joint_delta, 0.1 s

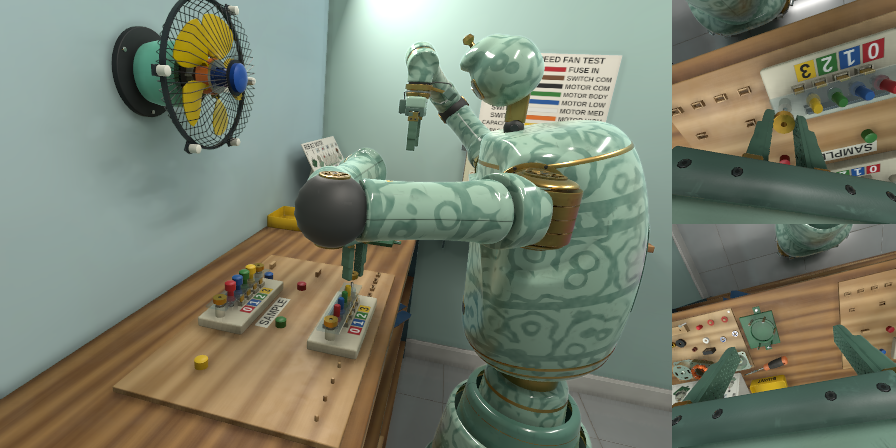R joints 148 60 -86 125 -101 141 -162, 333 -251 322, 0 0 -100, 0 100 0, 110. L joints 106 38 -90 129 126 -109 97, 397 119 87, 1 -1 -100, 50 87 0, 24. Torso joints 211. Base. Camera 250 873 426, 23 -93 -30, -96 -26 6

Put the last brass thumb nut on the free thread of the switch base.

L498501499503497500499476 B500500500
